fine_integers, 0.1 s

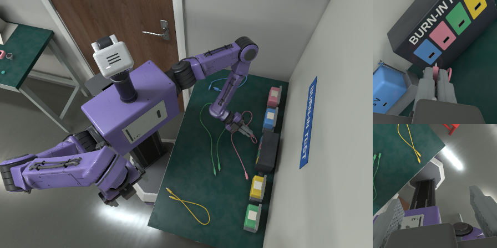R 377 -195 630, 0 0 -100, 0 -100 0, 94. L 371 416 80, 84 32 -43, -9 -71 -70, 7. Base. Camera 625 -149 1381, -35 25 -90, 65 76 -5
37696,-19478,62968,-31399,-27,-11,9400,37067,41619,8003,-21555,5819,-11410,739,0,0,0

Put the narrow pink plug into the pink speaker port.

37702,-19495,62970,-31405,-25,-18,9400,32932,49442,8235,-19312,3884,-8248,0,2,0,2
